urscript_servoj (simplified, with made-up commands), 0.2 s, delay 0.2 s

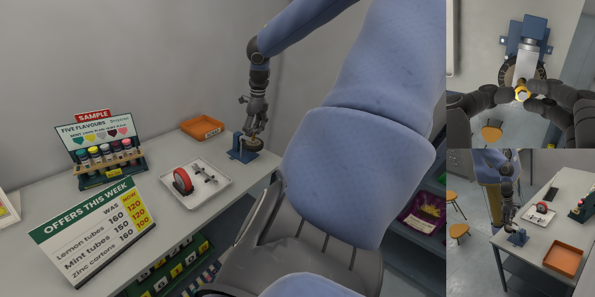R joints 16 138 -51 116 -46 30 -159, 322 -816 151, 0 -1 -100, -20 -98 1, 12, tips 0 -19 158, 15 17 160, -15 15 160. Torso joints 594. Base. Head -62 34. Camera 93 -88 578, 39 -73 -56, -88 -47 0
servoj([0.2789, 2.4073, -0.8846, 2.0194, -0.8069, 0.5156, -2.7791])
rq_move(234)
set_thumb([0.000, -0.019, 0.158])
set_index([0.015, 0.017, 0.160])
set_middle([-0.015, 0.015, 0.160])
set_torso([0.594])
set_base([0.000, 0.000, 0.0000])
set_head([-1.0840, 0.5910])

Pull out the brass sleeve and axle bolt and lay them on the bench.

servoj([0.2780, 2.4539, -0.8585, 2.0015, -0.8274, 0.5831, -2.7945])
rq_move(255)
set_thumb([0.000, -0.015, 0.156])
set_index([0.015, 0.010, 0.157])
set_middle([-0.015, 0.010, 0.158])
set_head([-1.0827, 0.5911])
